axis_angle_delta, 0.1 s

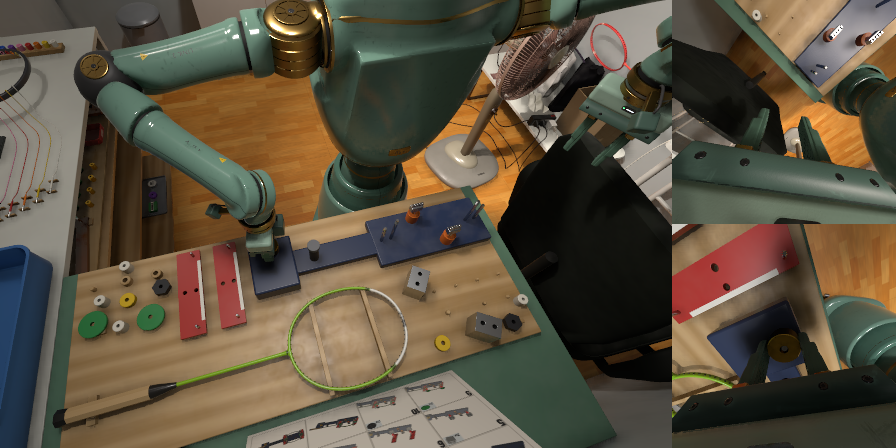R 321 -376 69, 0 1 -100, -98 19 1, 41. L 402 218 303, 0 1 -100, -87 -50 -1, 42. Base. Camera 658 -339 733, -46 16 -87, 28 96 3

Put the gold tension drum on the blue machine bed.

right position: 0.0 0.0 0.0; rotation: 0.92 -0.38 -0.04 0.1; gripper: 5.3
left position: 0.0 0.0 0.0
base: 0.0 0.0 0.0
